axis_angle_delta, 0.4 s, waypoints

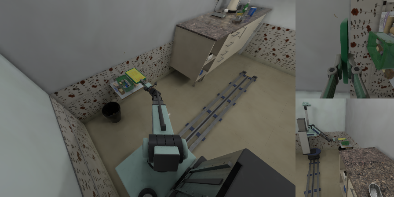R 677 -346 213, 100 0 6, 6 -1 -100, 9. Base. Camera 12 122 976, 47 -39 -80, -64 -77 0

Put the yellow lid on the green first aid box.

position: 6.0 9.1 -6.4; rotation: -0.82 -0.10 -0.57 1.2; gripper: 0.0
base: 0.0 0.0 0.0
